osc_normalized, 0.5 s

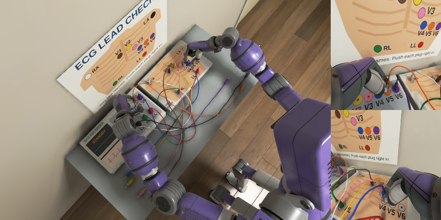R 674 -220 83, -2 57 -82, 100 4 0, 1, tips 12 36 124, 16 58 125, 7 45 63, -10 43 56. L 735 90 98, 0 -56 -83, -100 0 0, 1, tips 14 -36 124, 16 -58 125, 6 -45 63, -10 -44 55. Base. Camera 401 243 1054, 20 -21 -96, -75 -66 -1

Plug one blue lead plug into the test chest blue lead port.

[0.003, 0.005, -0.012, 0.012, 0.029, 0.000, 1.00, 0.010, -0.001, 0.005, 0.000, 0.000, 0.000, 0.000, 0.000, 0.000, 0.000, 0.000, 0.000, 0.005, 0.003, -0.018, -0.020, 0.001, 0.000, 1.00, 0.000, 0.000, 0.000, 0.000, 0.000, 0.000, 0.000, 0.000, 0.000, 0.000, 0.000, 0.000, 0.000, 0.000, 0.000]
